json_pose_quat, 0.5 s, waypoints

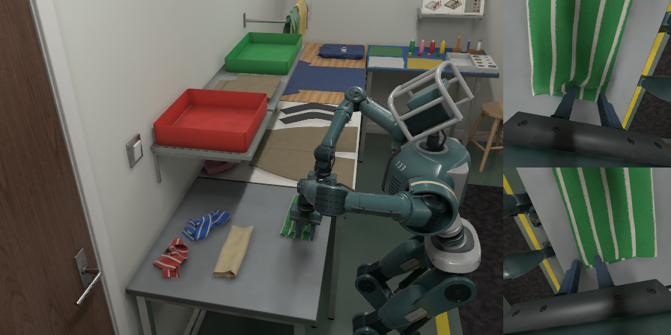R 387 -132 17, 0 9 -100, 100 -9 -1, 27. L 419 98 14, 1 0 -100, -100 9 -1, 40. Base. Camera 267 1436 1095, 22 -83 -51, -97 -24 -3
{"right": {"position": [0.387, -0.132, 0.017], "rotation": [0.032, -0.736, -0.675, -0.029], "gripper": 0.027}, "left": {"position": [0.419, 0.098, 0.014], "rotation": [0.006, -0.676, 0.737, -0.002], "gripper": 0.040}, "base": [0.000, 0.000, 0.000]}

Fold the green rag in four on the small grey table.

{"right": {"position": [0.388, -0.132, 0.017], "rotation": [0.032, -0.734, -0.678, -0.033]}, "left": {"position": [0.423, 0.098, 0.010], "rotation": [0.006, -0.678, 0.735, 0.000], "gripper": 0.025}}
